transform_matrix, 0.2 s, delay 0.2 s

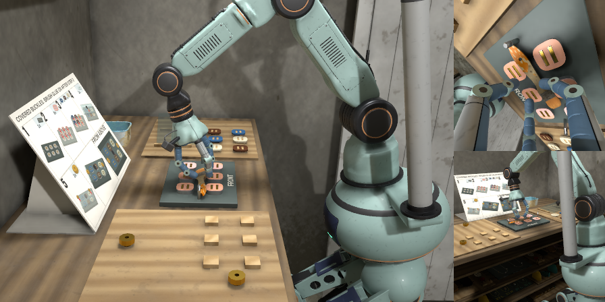R 388 58 60, -36 1 -93, 45 -88 -18, 38, tips 0 -27 147, 23 13 147, -23 13 147. Base. Camera 361 1170 539, -3 -93 -36, -100 2 3
matrix: 0.820 0.449 -0.355 0.388 0.482 -0.876 0.006 0.058 -0.308 -0.176 -0.935 0.060; gripper: 0.038; thumb: 0.000 -0.027 0.147; index: 0.023 0.013 0.147; middle: -0.023 0.013 0.147
base: 0.000 0.000 0.000

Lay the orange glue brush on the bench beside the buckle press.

matrix: 0.820 0.449 -0.355 0.388 0.482 -0.876 0.006 0.058 -0.308 -0.176 -0.935 0.052; gripper: 0.039; index: 0.023 0.014 0.147; middle: -0.023 0.014 0.147
